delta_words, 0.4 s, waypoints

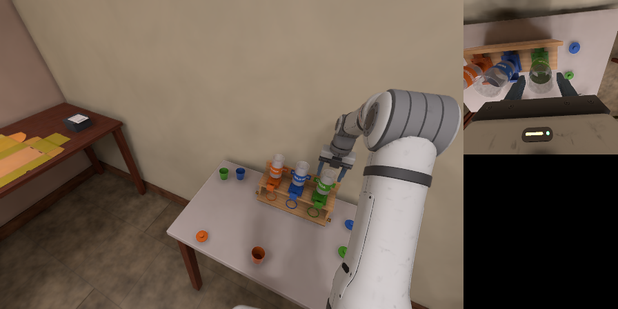R 380 594 572, 0 100 -1, 89 -1 -45, 65. Base. Camera 856, 0 65 76, 100 0 0

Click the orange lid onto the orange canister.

R left 40 up 42 near 9 tipaway 0 close 23 B500500500
